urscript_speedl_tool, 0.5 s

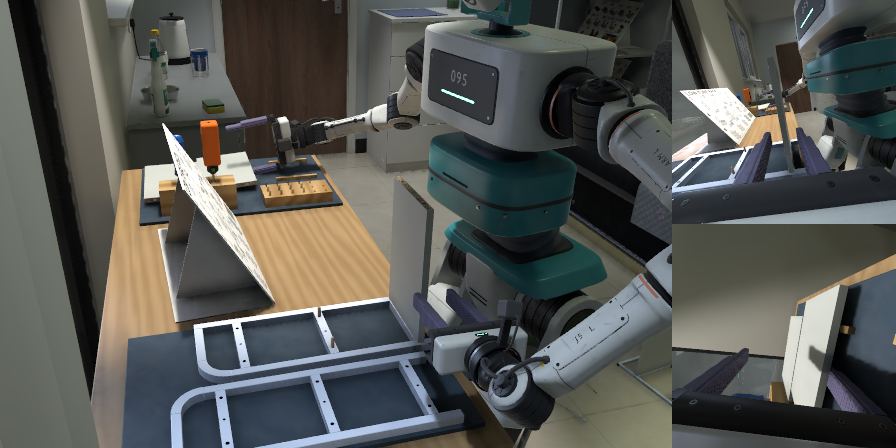R -288 589 1723, -96 14 -24, 14 99 3, 127. L 159 538 850, -26 8 96, 97 3 26, 45. Base. Camera 675, 0 43 90, 100 0 0

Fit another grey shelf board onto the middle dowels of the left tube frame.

speedl(in_tool([0.000, 0.000, 0.000, -0.01, 0.00, 0.00]), a=5) # right
rq_move(81) # right
speedl(in_tool([0.000, -0.001, 0.000, 0.00, 0.00, 0.00]), a=5) # left
rq_move(156) # left
set_base([0.000, 0.000, 0.000])
